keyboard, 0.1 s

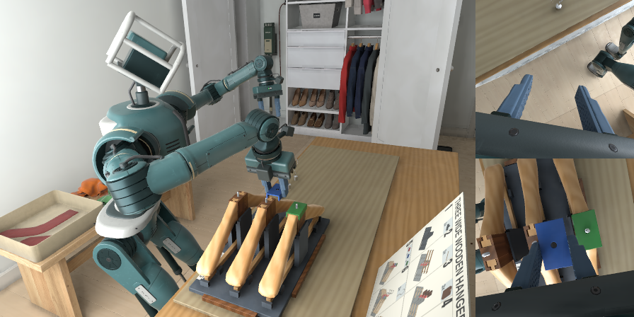R 74 454 835, 17 94 30, 87 0 -49, 35. L 111 445 1461, 10 97 -24, -93 0 -37, 58. Base. Camera 678, -2 40 92, 100 6 0

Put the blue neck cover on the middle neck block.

R> a5 f5 w3 x34
